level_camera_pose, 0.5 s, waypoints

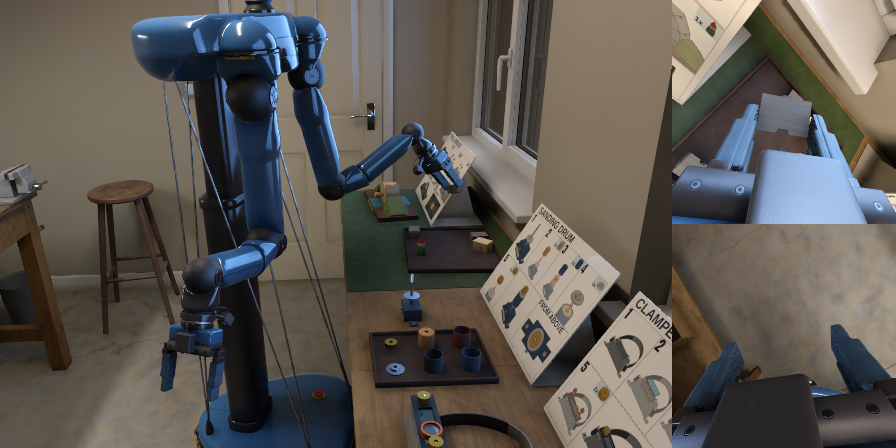R -312 684 874, -14 91 -40, -95 0 33, 94. L 378 570 1783, 61 79 -4, 47 -40 -79, 53. Base. Camera 765, -1 37 93, 100 3 0
R422671468486591460405500533094 L594643696561579496547460421053 B500500500

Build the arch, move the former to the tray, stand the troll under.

L578640743540591498582463455043
